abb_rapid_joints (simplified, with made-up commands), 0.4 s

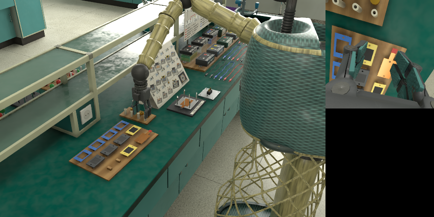R joints 111 24 48 108 101 55 2, 682 -45 953, 0 -1 -100, -95 32 0, 60. Torso joints 759. Base. Camera 233 1411 1934, 19 -82 -53, -97 -22 0
MoveAbsJ [111.2,24.0,48.4,107.9,101.0,54.5,1.9], v10, fine, tool0;
g_MoveTo 59.7;
Set_torso [759.5];
Set_base [0.0,0.0,0.0];

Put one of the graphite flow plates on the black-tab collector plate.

MoveAbsJ [106.9,15.4,52.3,96.1,105.2,56.3,-0.1], v300, fine, tool0;
